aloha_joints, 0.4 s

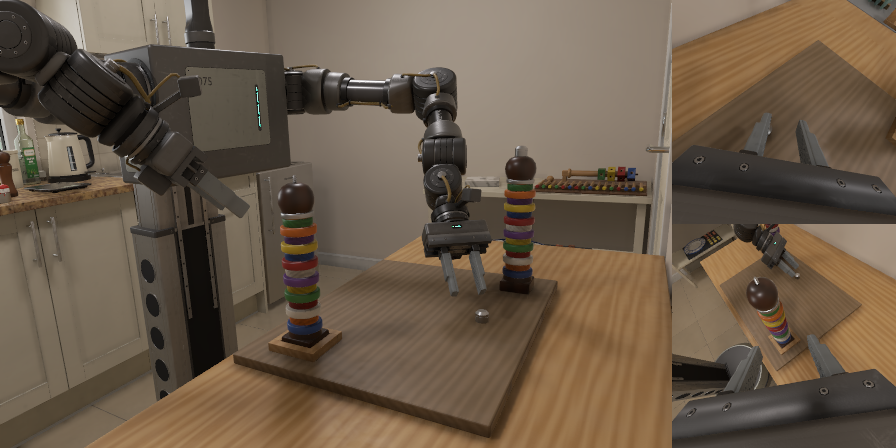R joints 106 76 -102 121 -47 22 -105, 470 -303 268, 24 68 -70, 94 -34 0, 64. L joints 88 19 -122 85 -13 -13 -76, 663 29 80, 48 -54 -70, -75 -66 0, 36. Torso joints 729. Camera 989 -715 379, -61 76 -22, 78 62 -5
[1.539, 0.328, -2.135, 1.489, -0.226, -0.224, -1.332, 0.33, 1.849, 1.319, -1.780, 2.109, -0.816, 0.379, -1.825, 0.58, 0.729]

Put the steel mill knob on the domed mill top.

[1.493, 0.315, -2.140, 1.376, -0.197, -0.170, -1.359, 0.33, 1.848, 1.319, -1.784, 2.108, -0.812, 0.377, -1.829, 0.58, 0.730]
